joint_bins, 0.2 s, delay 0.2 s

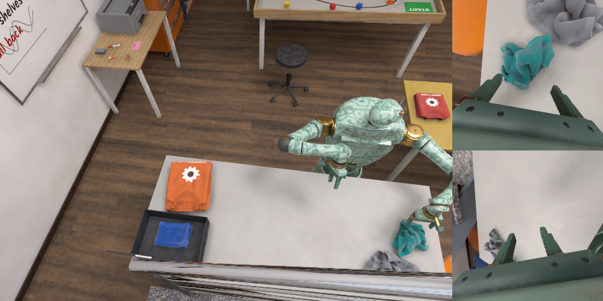R joints 123 47 -82 131 -129 118 109, 442 -171 274, 43 0 -90, -82 -41 -39, 50. L joints 97 50 -73 96 124 -122 86, 565 288 171, 14 1 -99, 1 -100 -1, 100. Torso joints 243. Base. Camera 1206 -483 1766, -50 -18 -85, -19 98 -9

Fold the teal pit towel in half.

129 128 128 128 129 129 128 116 125 124 132 120 124 128 123 232 127 128 128 128
